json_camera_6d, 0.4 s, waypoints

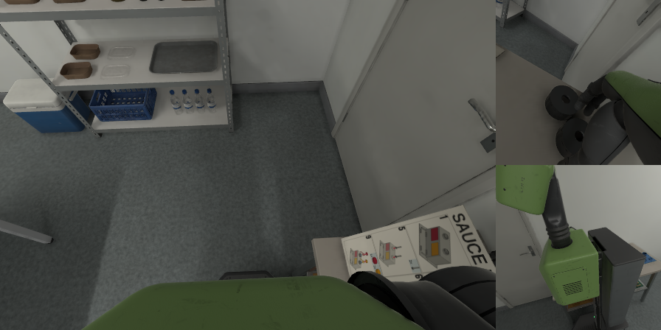R 668 293 628, -1 51 86, 5 -86 51, 72, tips 15 4 124, 23 90 125, 6 90 125, -10 41 66. Base. Camera 757, 0 -50 -87
{"arm": {"position": [0.668, 0.293, 0.628], "rotation": [-0.999, -0.048, 0.015, 0.049, -0.861, 0.506], "gripper": 0.072, "thumb": [0.015, 0.004, 0.124], "index": [0.023, 0.090, 0.125], "middle": [0.006, 0.090, 0.125], "ring": [-0.010, 0.041, 0.066]}, "base": [0.000, 0.000, 0.000]}

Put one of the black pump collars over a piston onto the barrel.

{"arm": {"position": [0.688, 0.288, 0.653], "rotation": [-0.981, -0.084, 0.172, 0.156, -0.872, 0.463], "gripper": 0.071, "thumb": [0.015, 0.004, 0.124], "index": [0.023, 0.090, 0.125], "middle": [0.006, 0.090, 0.125], "ring": [-0.010, 0.041, 0.066]}, "base": [0.000, 0.000, 0.000]}
